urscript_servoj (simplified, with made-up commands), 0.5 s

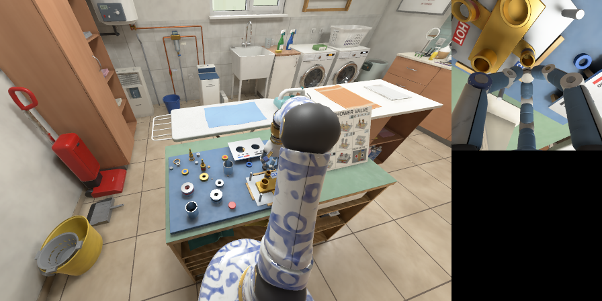R joints 24 25 -3 100 1 56 -36, 472 -202 102, -1 0 -100, 99 16 -1, 14, tips 0 -14 146, 13 8 147, -13 7 146. Torso joints 507. Base. Camera 20 130 686, 71 -18 -68, -25 -97 0
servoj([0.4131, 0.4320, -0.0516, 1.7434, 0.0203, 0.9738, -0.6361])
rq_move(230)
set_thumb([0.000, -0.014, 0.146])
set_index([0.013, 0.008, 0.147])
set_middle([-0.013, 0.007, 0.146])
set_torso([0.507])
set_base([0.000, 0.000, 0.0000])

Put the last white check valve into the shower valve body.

servoj([0.4072, 0.4539, -0.0490, 1.7895, 0.0210, 0.9055, -0.6296])
rq_move(255)
set_thumb([0.000, -0.010, 0.144])
set_index([0.007, 0.004, 0.144])
set_middle([-0.007, 0.004, 0.144])
